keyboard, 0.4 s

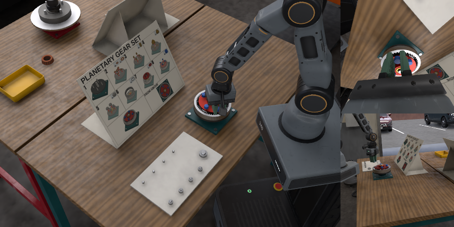R 176 1068 948, 0 100 -1, -99 0 -17, 16. Base. Camera 1189, 0 76 65, 100 0 0

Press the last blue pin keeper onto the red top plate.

> d23 r1 w37 q23 x8
